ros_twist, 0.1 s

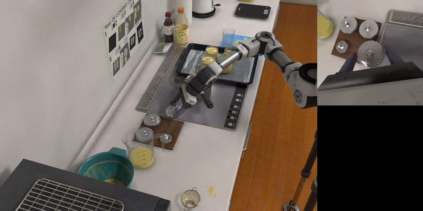R 789 84 75, 56 29 -78, 46 -89 0, 81. Base. Camera 386 1210 1196, 29 -68 -67, -94 -35 -6

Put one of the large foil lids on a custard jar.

twist: {linear: {x: -0.002, y: -0.220, z: 0.088}, angular: {x: 0.02, y: -0.01, z: -0.51}}
gripper: {position: 0.080}
cmd_vel: {linear: {x: 0.000, y: 0.000}, angular: {z: 0.00}}
